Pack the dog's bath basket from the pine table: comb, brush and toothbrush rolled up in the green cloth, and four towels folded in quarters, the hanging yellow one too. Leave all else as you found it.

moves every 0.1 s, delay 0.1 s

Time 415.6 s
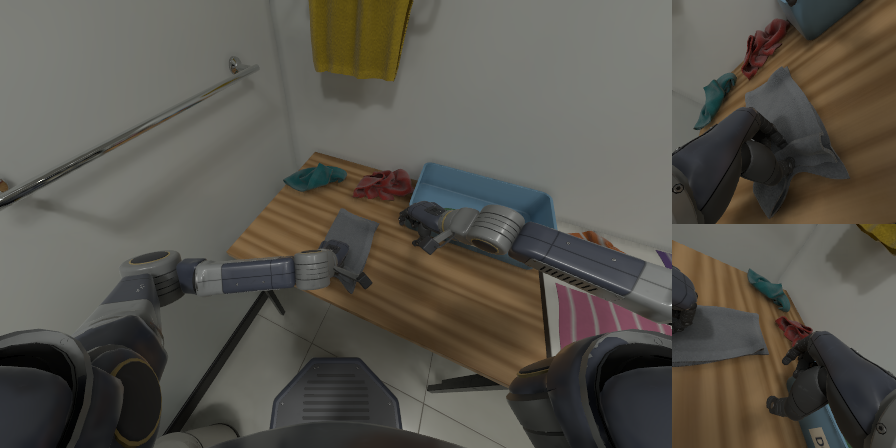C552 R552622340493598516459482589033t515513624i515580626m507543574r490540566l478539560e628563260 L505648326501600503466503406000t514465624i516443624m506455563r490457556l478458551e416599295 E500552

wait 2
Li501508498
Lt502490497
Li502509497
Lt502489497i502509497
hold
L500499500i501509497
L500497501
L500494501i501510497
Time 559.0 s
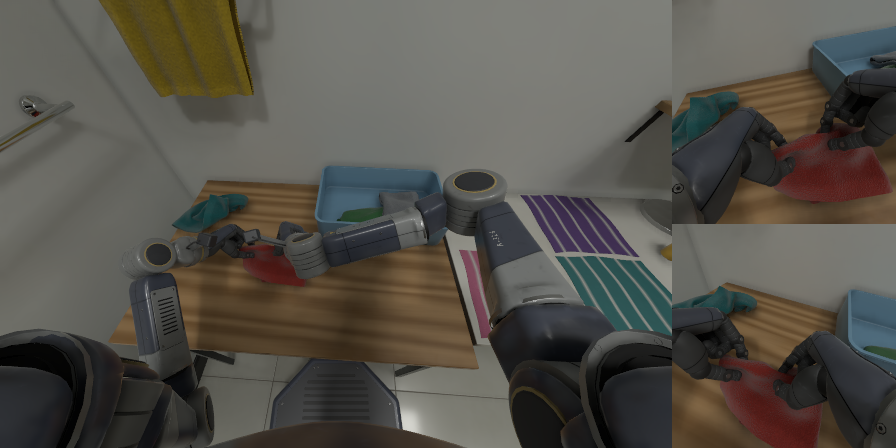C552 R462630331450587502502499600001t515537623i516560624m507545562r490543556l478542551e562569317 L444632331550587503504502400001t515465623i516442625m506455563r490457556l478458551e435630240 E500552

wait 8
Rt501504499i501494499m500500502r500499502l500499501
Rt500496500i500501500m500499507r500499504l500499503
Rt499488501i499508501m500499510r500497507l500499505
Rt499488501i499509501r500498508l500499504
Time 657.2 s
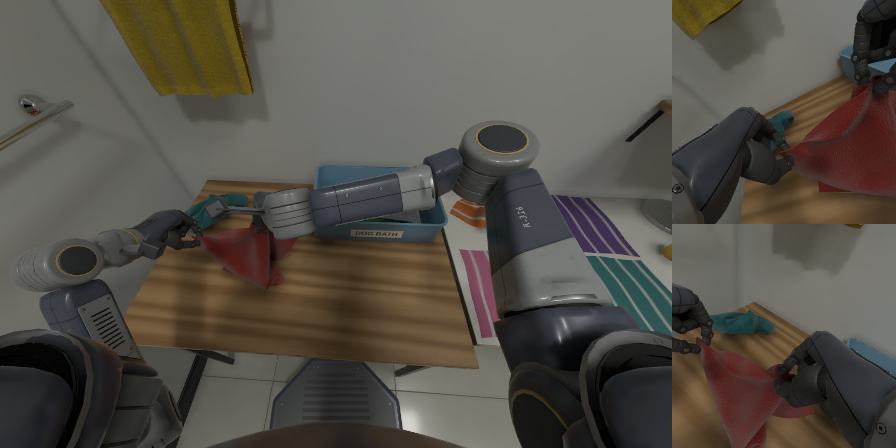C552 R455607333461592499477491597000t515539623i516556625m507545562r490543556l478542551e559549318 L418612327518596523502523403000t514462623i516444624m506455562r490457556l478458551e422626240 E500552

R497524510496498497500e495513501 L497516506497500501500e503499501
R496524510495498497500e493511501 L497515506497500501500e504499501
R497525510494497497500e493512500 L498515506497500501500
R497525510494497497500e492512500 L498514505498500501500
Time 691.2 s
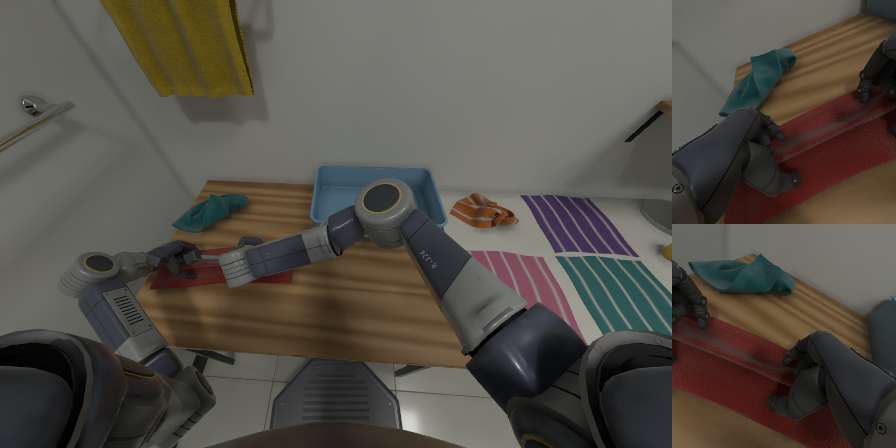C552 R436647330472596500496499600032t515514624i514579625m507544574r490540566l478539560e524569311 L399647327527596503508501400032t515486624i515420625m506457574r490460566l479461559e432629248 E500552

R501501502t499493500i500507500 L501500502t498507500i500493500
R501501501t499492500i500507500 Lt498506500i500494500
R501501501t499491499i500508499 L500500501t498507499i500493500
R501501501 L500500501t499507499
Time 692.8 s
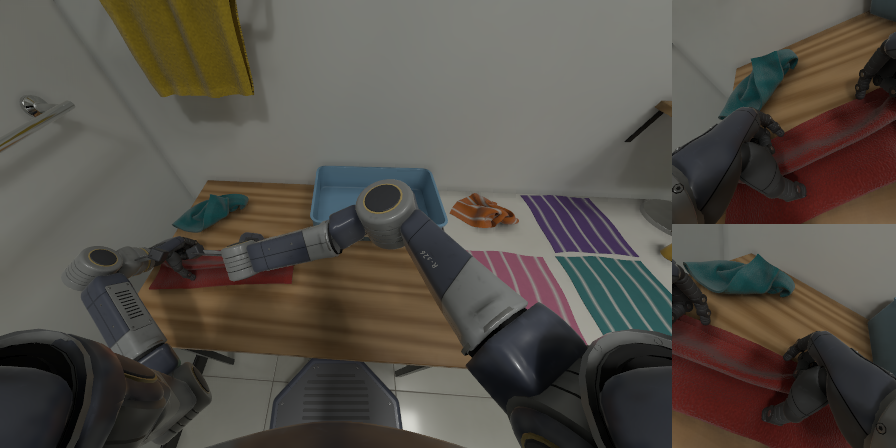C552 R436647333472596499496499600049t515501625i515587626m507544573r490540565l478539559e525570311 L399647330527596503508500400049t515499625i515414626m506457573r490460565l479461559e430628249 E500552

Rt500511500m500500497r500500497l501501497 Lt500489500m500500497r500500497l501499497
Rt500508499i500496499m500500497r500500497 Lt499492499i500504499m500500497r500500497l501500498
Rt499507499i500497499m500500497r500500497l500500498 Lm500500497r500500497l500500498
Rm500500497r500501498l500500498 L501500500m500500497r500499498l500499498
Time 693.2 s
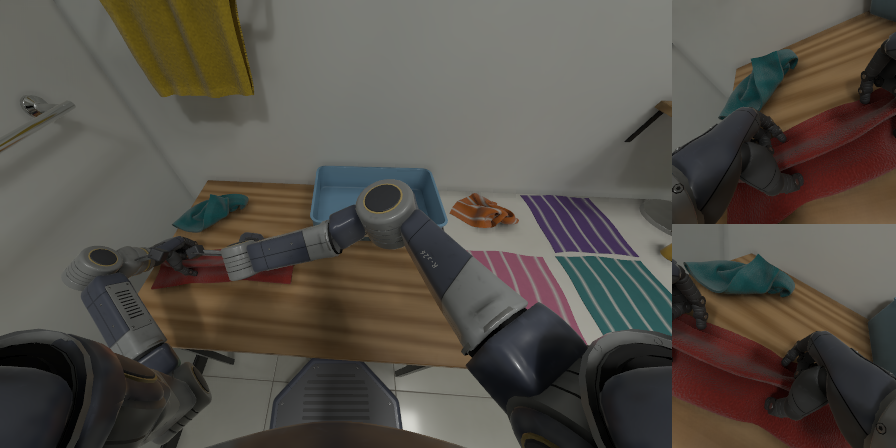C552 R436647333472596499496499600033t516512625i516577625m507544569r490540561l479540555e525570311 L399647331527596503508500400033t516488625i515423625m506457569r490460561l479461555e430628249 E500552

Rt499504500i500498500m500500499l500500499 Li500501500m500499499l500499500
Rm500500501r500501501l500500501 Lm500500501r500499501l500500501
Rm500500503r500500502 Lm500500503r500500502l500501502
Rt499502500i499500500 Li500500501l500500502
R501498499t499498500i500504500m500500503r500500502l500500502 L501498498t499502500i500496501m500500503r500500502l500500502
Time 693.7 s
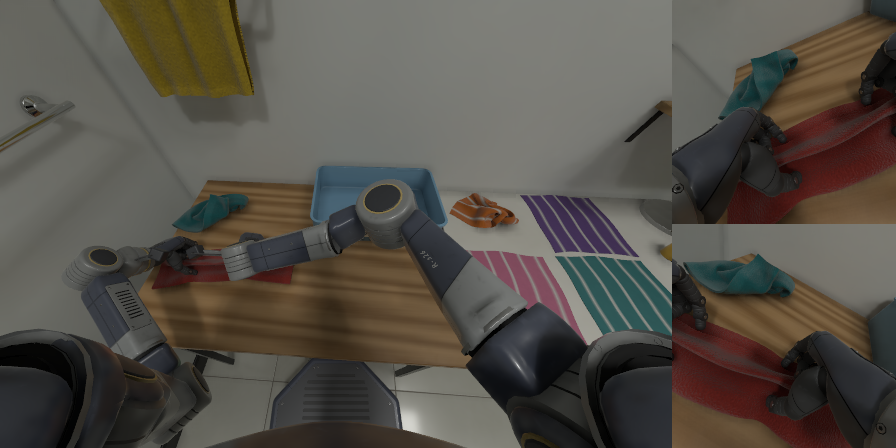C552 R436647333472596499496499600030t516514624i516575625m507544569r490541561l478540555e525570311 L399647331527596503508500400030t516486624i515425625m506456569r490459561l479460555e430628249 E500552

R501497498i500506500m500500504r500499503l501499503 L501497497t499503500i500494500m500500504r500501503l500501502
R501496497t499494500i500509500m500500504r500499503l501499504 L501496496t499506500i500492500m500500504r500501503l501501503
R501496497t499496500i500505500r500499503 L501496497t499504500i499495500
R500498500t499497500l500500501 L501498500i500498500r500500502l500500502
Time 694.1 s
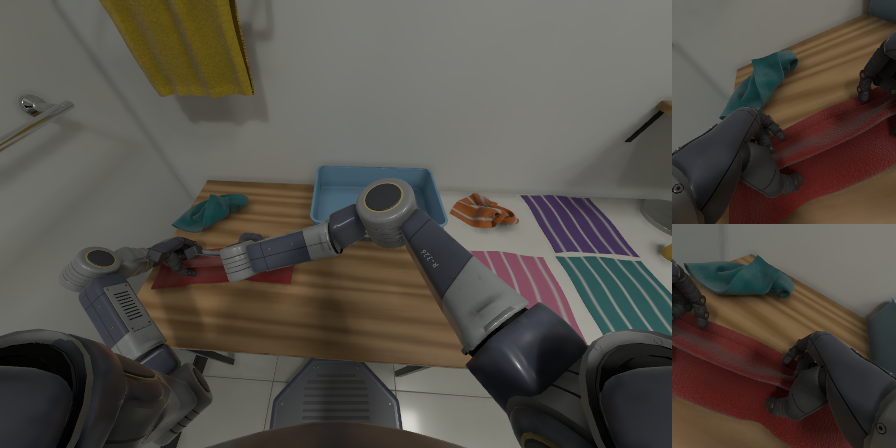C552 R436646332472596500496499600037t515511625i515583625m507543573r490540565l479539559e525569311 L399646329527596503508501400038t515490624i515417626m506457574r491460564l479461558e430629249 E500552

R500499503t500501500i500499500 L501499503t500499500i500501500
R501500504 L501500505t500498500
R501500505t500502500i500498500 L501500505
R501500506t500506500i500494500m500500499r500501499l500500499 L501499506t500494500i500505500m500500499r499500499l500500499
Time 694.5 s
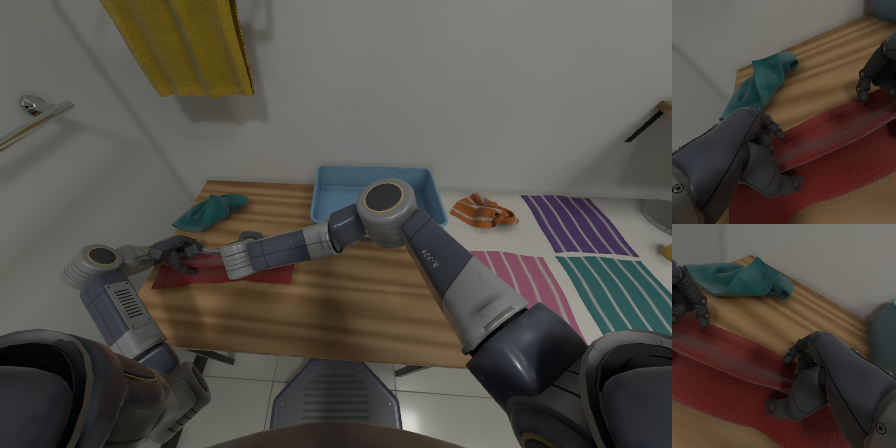C552 R436646334472596500496499600037t515511625i515583625m507544574r490540566l479539559e525569311 L399646331527596503508501400038t515490624i515417626m506456574r491460566l479461560e430628249 E500552

R501499507t500501500i500499500m499500500r500501500l500501500e499498500 L500499507t500499500i500501500m499500500r499500500l501500500
R501499508t500501500r500500501l500500501e499497500 L500499508t500495500i500505500m500500499l500500499
R500499508i500501500m500500501l500500501 L501499508t500499500i500500499m500500501l501500500
R500500507t500501500 L501499507
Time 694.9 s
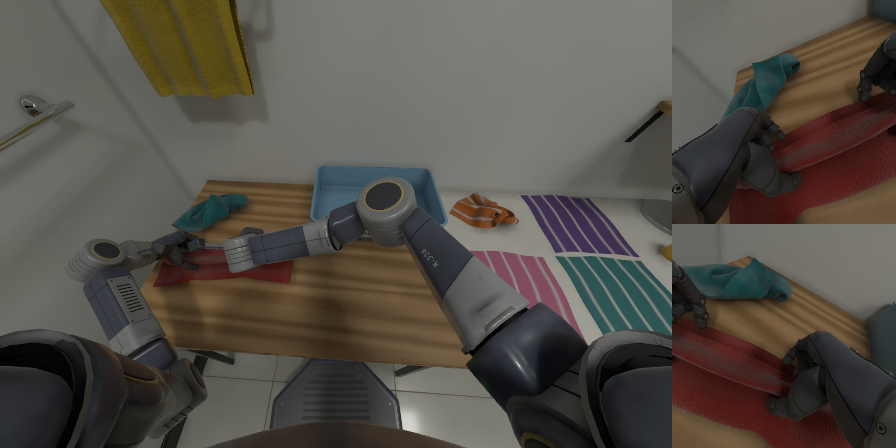C552 R436646338472596500496499600035t515512625i515581625m506544574r490540566l479539560e525569311 L399646335527596503508501400032t515486624i515421626m506456573r490460566l479461559e428628251 E500552

R501500507i500499500 L500499507i500499500
R501499507t500506500i500494500m500500499r500500499l500500499 L501499507
R501499507t500501500i500499500m499500500 L501499508t500499500i500501500
R501500508t500501500m500500501 L501500507t500494500i500506500m500500498r500499499l500500499
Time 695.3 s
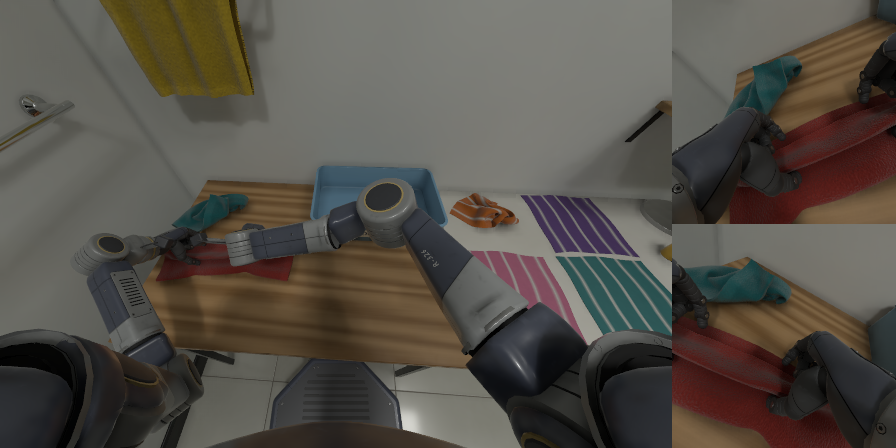C552 R436646341472596500496499600030t515515625i515577625m506544574r490540566l478539559e525569311 L399646338527596503508501400033t515486624i515420625m506456574r490460566l479461559e426627252 E500552

R501500508t500501500i500501500m500500501l501500500 L500500507t500499500i500501500m500500499r500499500l500500501
R501499507r500500501 L500499508t500499500m500500501
R500499507i500499500 L501499508i500499500m500500501r500500501l500500501
R500499508t500506499i500494499m500500498r500500499 L501499507
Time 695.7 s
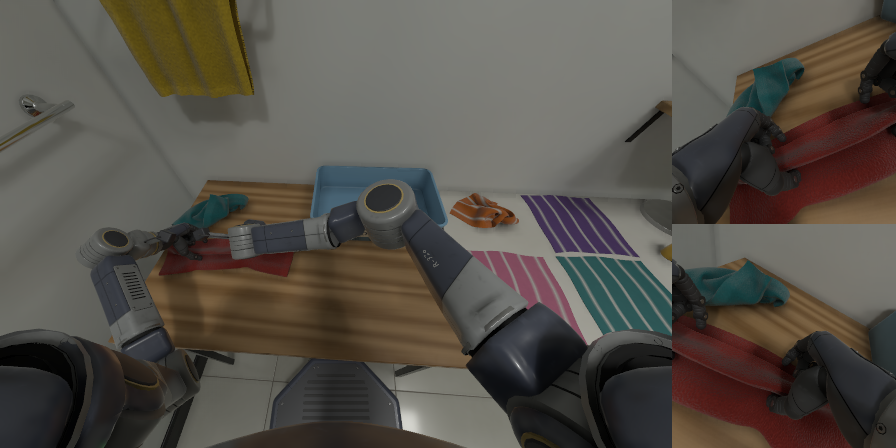C552 R436646345472596500496499600031t516515625i515578625m506544575r491540566l479539559e525570311 L399646342527596503508501400030t515484624i515422625m506457574r490459566l479461560e424626254 E500552

R501499508t500501500i500499500m500500499r499500500 L501499507t500498500i500502500
R501499507t499505499i500496500m500500499r500500499 L501499507t500494499i500506499m500500499r500500499l500500498
R501498506t499499500i500501500m500500501r500500501 L501498507t500498500i500501500m500500499r501500500l500500499
R500493504i500501500e499495500 L500492504m500500501
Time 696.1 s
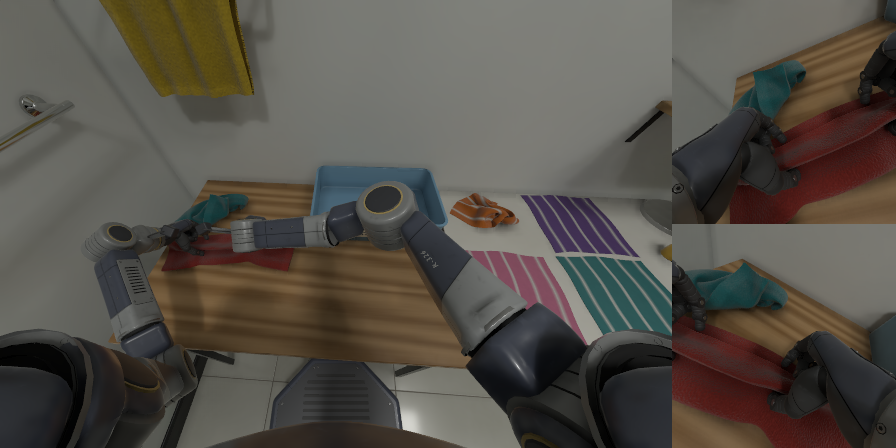C552 R436646348472596500496499600026t515518624i515575625m506544573r490540566l479539559e525571310 L399646345527596503508501400025t515481624i515426625m506456574r490460566l478461559e423625256 E500552

R501487502e500491502 L500487502t500502500m500500501l501500501
R501485501 L501485501r499500500
R501486501 L501485501r499500500
R501485502 L501485501
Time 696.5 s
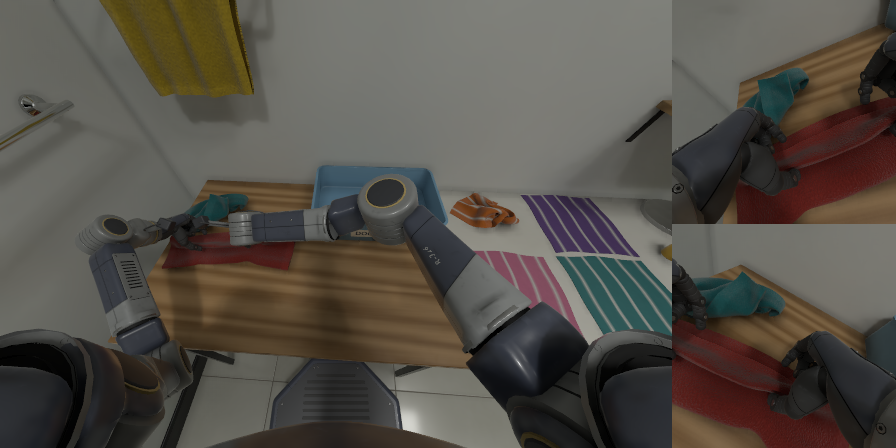C552 R436641350472596500496499600028t515517624i515576625m506544574r490540566l479539559e525568311 L399641347527596503508501400027t515483624i515424625m506457575r490460566l479461560e421624258 E500552

R501487501 L501488501
R501493500 L501493500
hold
R501499499
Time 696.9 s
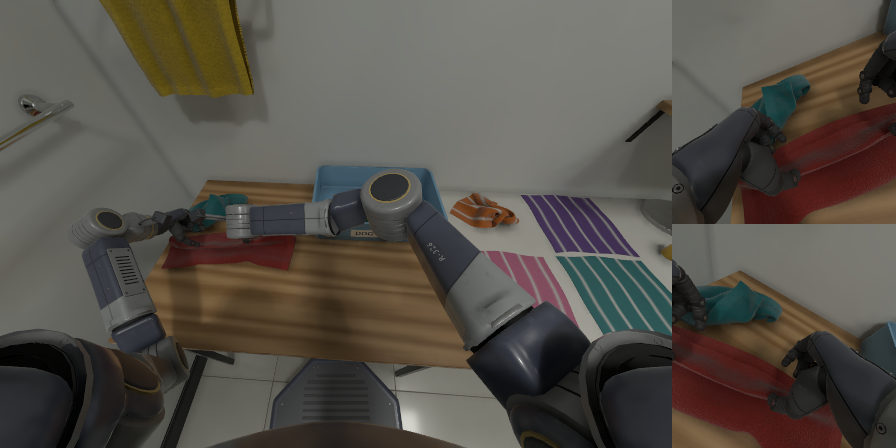C552 R436637350472596500496499600028t515517624i515576625m506544574r490540566l479539559e526566312 L399637347527596503508501400027t515483624i515424625m506457575r490460566l479461560e419622260 E500552

hold
R504496497 L501498499500502500500t500501500i500499500e495497499
R512489493502499499500 L502494498501508501500
R520483490503499499500 L504490497501513502500t500502500i500498500
R524481488503499499500e523484509 L505489496501514502500i500498500
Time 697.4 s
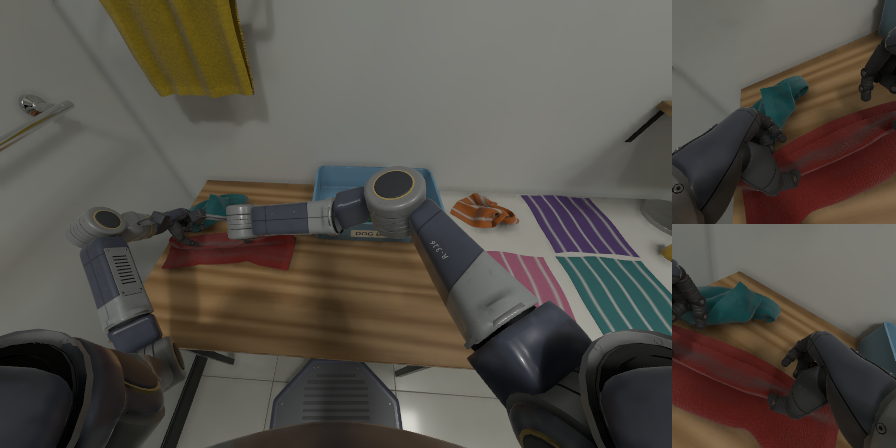C552 R438635349473596501495498600028t515517624i515576625m506544574r490540566l479539559e529564313 L399636347527596502503501400028t515483624i515423625m506457575r490460566l479461560e417622259 E500552

R525481488503498498500e521480508 L505489497501515502500t500503500i500497500
R525482488503498498500 L505491497501515501500
R525483488503499498500 L506492497501515501500t500503500i500498500
R526484488504499498500 L507492497501515502500
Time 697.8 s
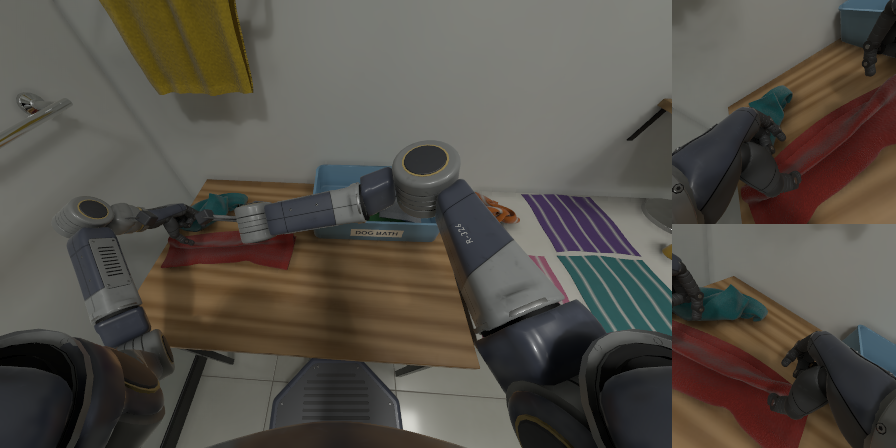C552 R448626345475597505493493600028t515517624i515576625m506544574r490540566l479539559e539555316 L400631346524597498481503402032t515486624i515420625m506457575r490460566l479461560e412618262 E500552

R527486488504498498500 L507494497501515502500t500502500i500498500
R527488489503498499500e521486502 L507496498501515501500i500498500e494490505
R527489489502499499500 L507497499501515501500t500502500i500497500
R528490488502498498500 L508498499502515502500
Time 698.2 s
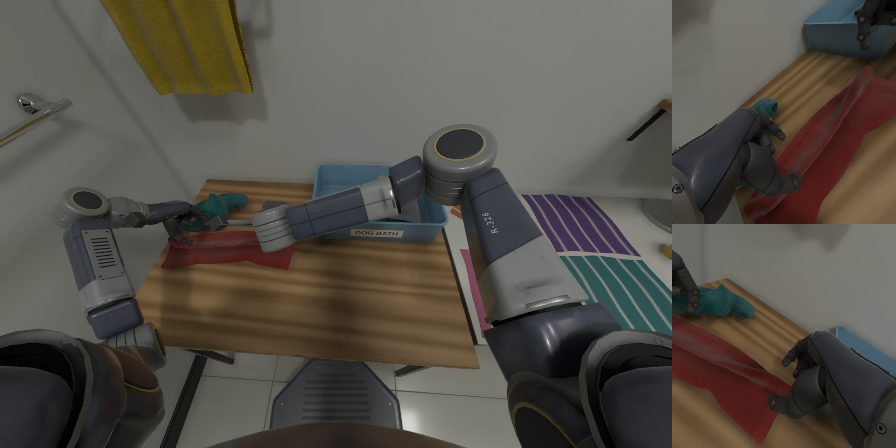C552 R460620340477597510491487599028t515517624i515576625m506544574r490540566l479539559e548550318 L403629345521598494459503409035t515488624i515419625m506457575r490460566l479461560e409615265 E500552

R529490488501498497500 L509499498503515502500t500503500i500498500
R530490489501498497500e524486498 L510499498503515502500
R530491489501498498500e526485497 L511500498502515502500t500503500i500498500
R531492488501498498500e525486495 L512500499502515502500
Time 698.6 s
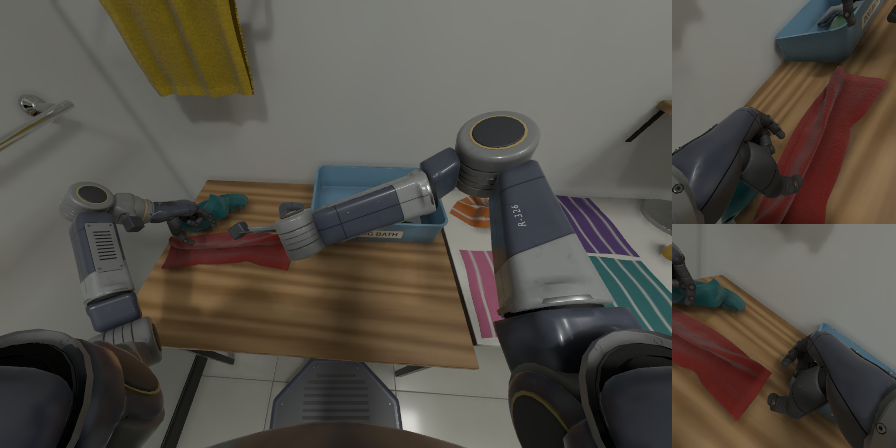C552 R472617335480597512487485598028t515517624i515576625m506544574r490540566l479539559e559545317 L406630345517598493439505421039t515491624i515416625m506457575r490460566l479461560e408613267 E500552

R532492488501498498500 L512500499502515503500t500502500i500497500
R533493489501498498500 L512500499503515502500i500498500
R532493490501497498500e528489491 L512500499502515502500t500502500i500498500
R532494490501497497500e526487489 L512500499502515502500
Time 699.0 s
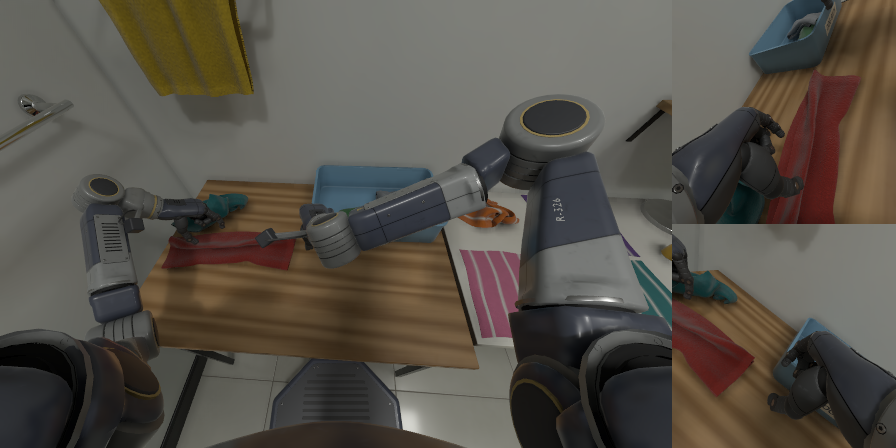C552 R486613331482597513484484597028t515517624i515576625m506544574r490540566l479539559e571540315 L411630345512599493422505438043t515493624i515413625m506457575r490460566l479461560e407612270 E500552

R531495490501498497500e525487488 L511500499503515502500t500502500i500498500
R530496490501498498500e527490487 L510501498502515502500
R529496491501498498500e527491486 L509501499502514502500t500502500i500498500
R529497492e527491484 L508501499502513502500
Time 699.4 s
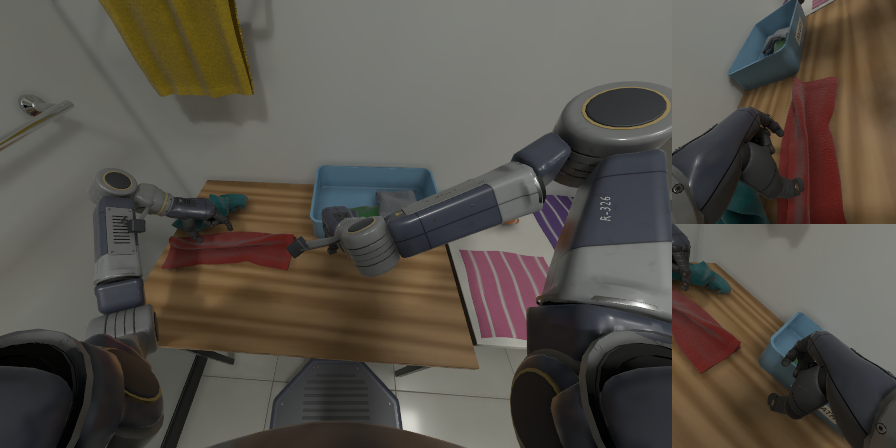C552 R499611327485598514480483596028t515517624i515576625m506544574r490540566l479539559e583534310 L415631344507600494410504457046t515495624i515411625m506457575r490460566l479461560e406610272 E500552

R524498494500498499500e525494484 L506501499502510501500
R514499497e519507491 L503500499501505500500
Re512518499
R501500499e509522501 L501500499t500501500i500499500
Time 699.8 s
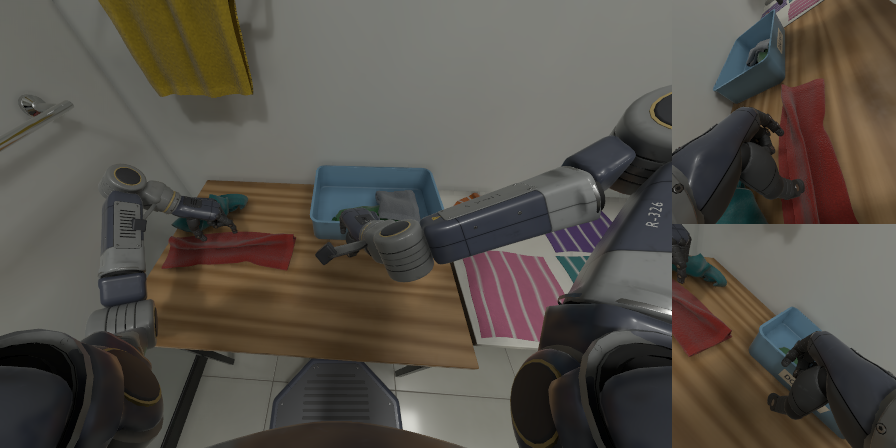C552 R509610325486598514477483596028t515517624i515576625m506544574r490540566l479539559e593533304 L417631345505600496404503471047t515496624i515410625m506457575r490460566l479461560e406609274 E500552

R508499497e515519495 L502501499501504501500
R519498495500499499500e524510485 L505502499502508501500
R525498494501498499500e527499478 L506502499502511501500t500501500i500499500
R526498494501498499500 L506504499502512501500
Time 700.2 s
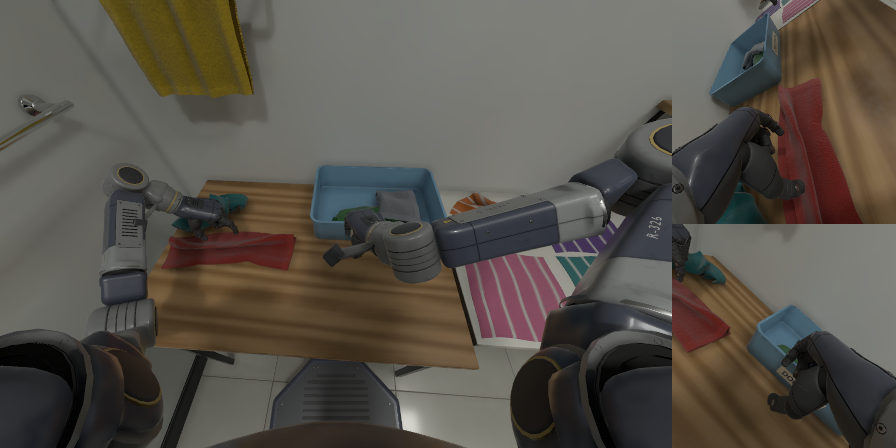C552 R513610324487598514476483596028t515517624i515576625m506544574r490540566l479539559e601540301 L418632344504600497403503477049t515497624i515410625m506457575r490460566l479461560e406608275 E500552

R526499494e527498473 L505504499502511501500t500502500i500498500e496494503
R524499495500499499500e528507471 L504504499502511501500e493492501
R517499496500499499500e520509478 L502503499502508501500e494494501
hold
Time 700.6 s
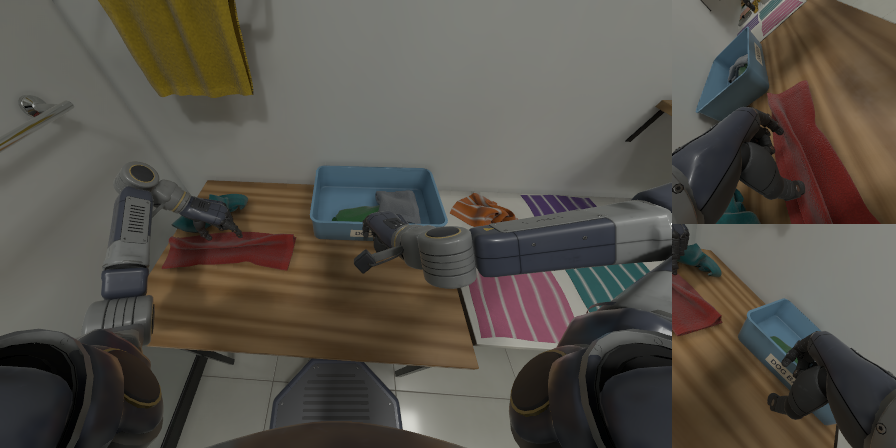C552 R524610322488598515474483595028t515517624i515576625m506544574r490540566l479539559e612540289 L420634345502600499400502494051t515498624i515408625m506457575r490460566l479461560e404606276 E500552

hold
L500500499
R500500500
hold
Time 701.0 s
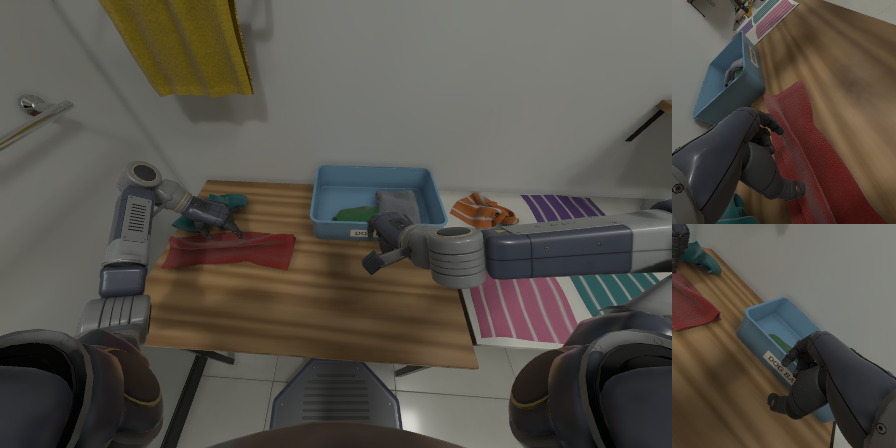C552 R525609321488598515473483595028t515517624i515576625m506544574r490540566l479539559e614541287 L420634345501600500400501497051t515498624i515408625m506457575r490460566l479461560e404605276 E500552

hold
R501500500
hold
hold
R500500499 L501506500
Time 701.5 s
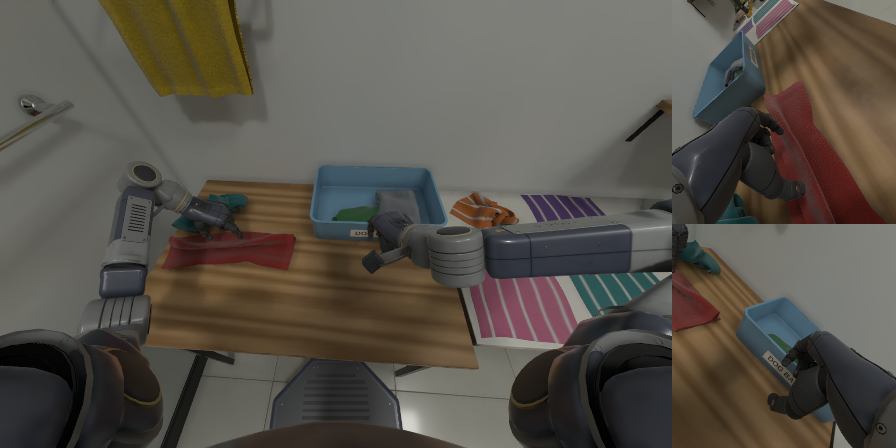C552 R526610322489598515473483595028t515517624i515576625m506544574r490540566l479539559e614541287 L420634345501600500400501497051t515498624i515408625m506457575r490460566l479461560e404606276 E500552

L501513500i500501500
L501515500
L500513500t500499500
L500510500500500501500
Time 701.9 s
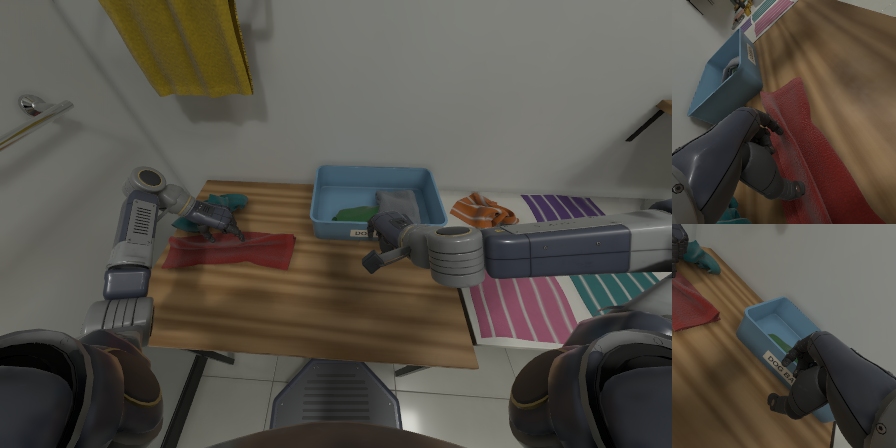C552 R526610322489598515473483595028t515517624i515576625m506544574r490540566l479539559e614541287 L420639345502600500400502497051t515499624i515408625m506457575r490460566l479461560e405607276 E500552

L501508499
L501507499
L500506499
L500504499
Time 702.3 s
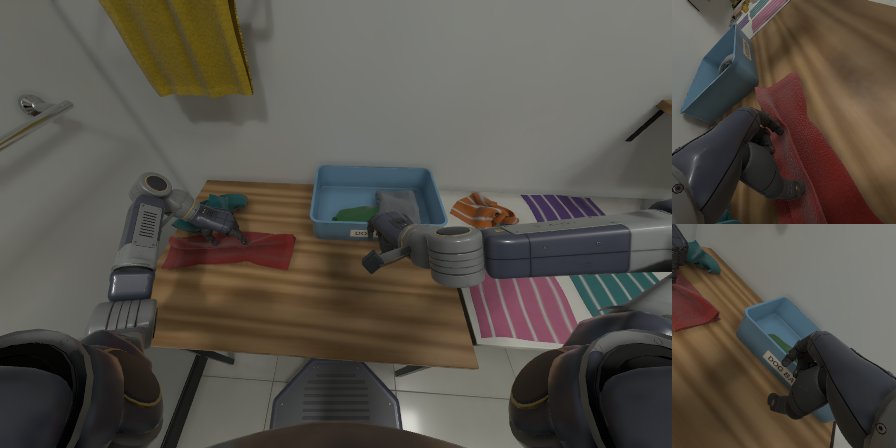C552 R526610322489598515473483595028t515517624i515576625m506544574r490540566l479539559e614541287 L421643345501600500400501497050t515498624i515408625m506457575r490460566l479461560e406608275 E500552

L500503499
L500503500
hold
L500501499
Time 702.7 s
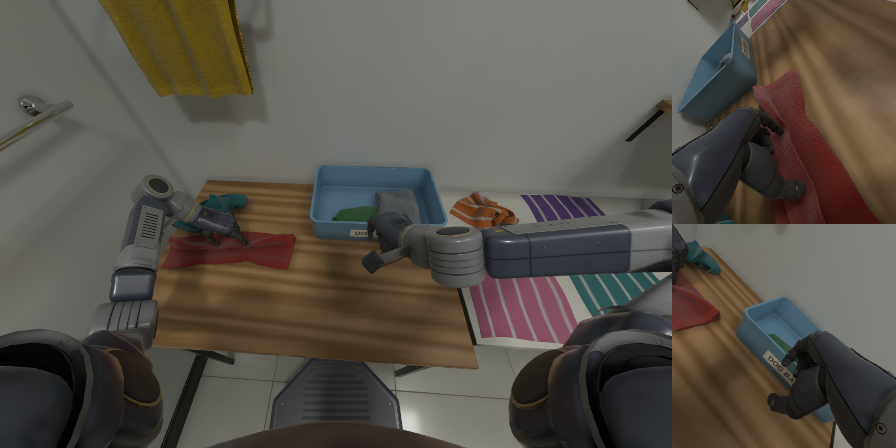C552 R526610322489598515473483595028t515517624i515576625m506544574r490540566l479539559e614541287 L420645345501600500400501497050t515498624i515408625m506457575r490460566l479461560e406608275 E500552

hold
Li500501500
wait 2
Lt499498500i500502500
Lt500492501i501508501m500500499r500500499l500500499
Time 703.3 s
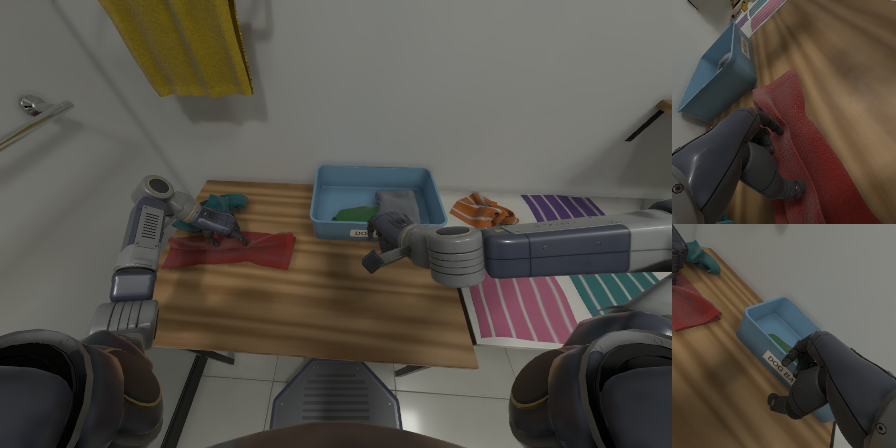C552 R526610322489598515474483595028t515517624i515576625m506544574r490540566l479539559e614541287 L420645345501600500400501497050t515498624i515408625m506457575r490460566l479461560e406608275 E500552

Lt500485500i501515500m500500497r500500497l500500497
Lt501480500i501519500l501500497
Lt501482499i501517499m500500497r500500497
Lt501484498i501515498m500500497r500500497l501499497
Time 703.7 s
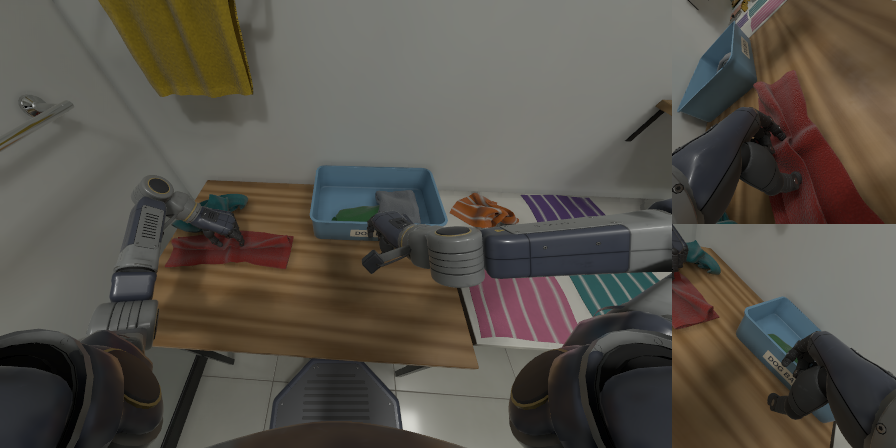C552 R526610322489598515473483595028t515517624i515576625m506544574r490540566l479539559e614541287 L420645345501600500400501497029t515484625i516423626m506456572r490460563l479461557e406608275 E500552

Lt500489498m500500497
Lt500494499i500505499r500500498l500500498
Lt499500500i499500500m500501500r500499500l501500501
L500501499500500499500t499505501i499495501m500500503r500500502l500501503
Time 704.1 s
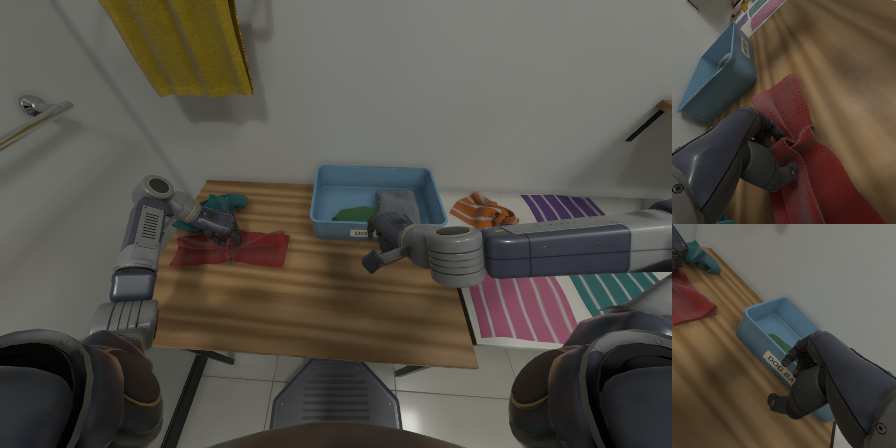C552 R526610322489598515473483595028t515517624i515576625m506544574r490540566l479539559e614541287 L420645345501600500400501497015t516474624i516432624m506456569r490460561l479460554e406608275 E500552

Lt499509501i499491501m500500505r500501503l500500504
Lt499507501i499494501m500500502r500501503l500500504
Lt500506500i500496500m500500502r500500502l500500502
Lt500502500i500500501m500500502r500500502l500500501
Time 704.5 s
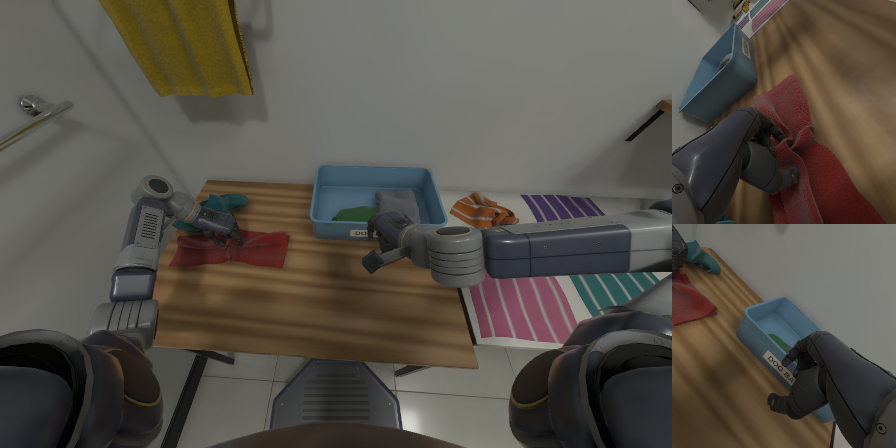C552 R526610322489598515473483595028t515517624i515576625m506544574r490540566l479539559e614541287 L420645345501600500400502497023t515480624i515426625m506457572r490461564l479461559e406608275 E500552

Lr500499501
Lt500495500i500503500
Lt501488499i501510498m500500498r500499498l500500498
Lt502481497i502517496m500500497r500500497l501500497
Lt502483496i502516496m500500497
